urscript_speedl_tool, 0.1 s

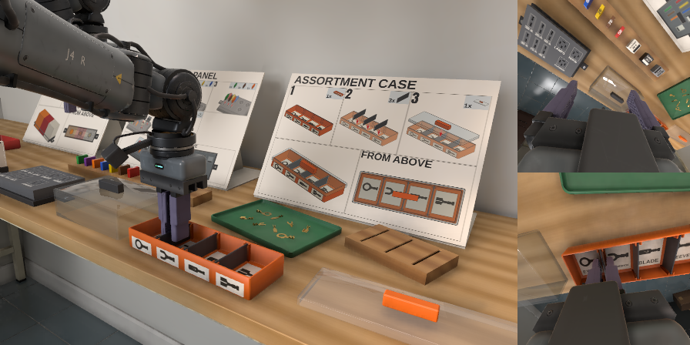R -125 250 549, 0 100 0, 81 0 -59, 12. L -324 88 768, 0 100 0, 100 0 -9, 94. Base. Camera 281, 1 27 96, 100 -2 0

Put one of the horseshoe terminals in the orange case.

speedl(in_tool([0.000, 0.000, -0.065, 0.00, 0.00, 0.04]), a=5) # right
rq_move(221) # right
speedl(in_tool([0.000, 0.000, 0.000, 0.00, 0.00, 0.00]), a=5) # left
rq_move(0) # left
set_base([0.000, 0.000, 0.00])
